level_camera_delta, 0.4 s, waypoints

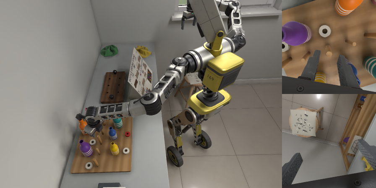R 357 641 1358, 0 100 0, -87 0 -49, 110. L -306 848 509, -18 98 10, 49 0 87, 34. Base. Camera 1003, -4 73 69, 100 5 0

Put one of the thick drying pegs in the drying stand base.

R500500500 L503566502501500500500 B500500500
